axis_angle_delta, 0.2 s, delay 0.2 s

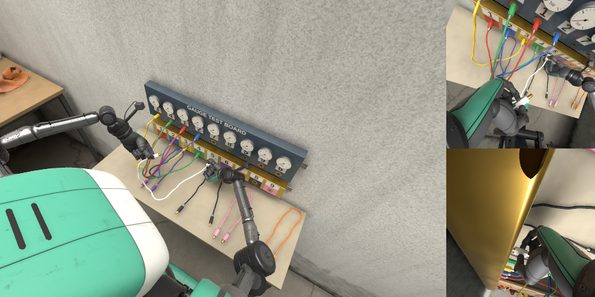R 584 117 89, 33 94 -6, -9 -3 -100, 1, tips 17 36 106, 18 59 107, 6 45 62, -10 43 56, -22 42 51. L 372 222 267, -22 -85 -48, -51 -32 80, 3, tips 20 -35 106, 18 -60 107, 6 -45 62, -10 -44 56, -22 -42 51. Base. Camera 45 -202 967, 58 26 -77, 50 -86 8

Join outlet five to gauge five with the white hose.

right position: 1.0 -0.4 0.2; rotation: -0.61 -0.60 0.52 0.1; gripper: 0.0; thumb: 0.6 3.0 -2.3; index: 0.8 -2.9 -2.6; middle: 0.0 0.0 0.0; ring: 0.0 0.0 0.0; little: 0.0 -0.1 0.1
left position: 0.0 0.0 0.0; rotation: 0.74 0.67 0.03 0.1; gripper: 0.0; thumb: 0.1 -1.0 -0.5; index: 0.3 1.1 -0.7; middle: 0.0 -0.1 -0.1; ring: 0.0 0.0 -0.1; little: 0.1 0.0 0.0
base: 0.0 0.0 0.0
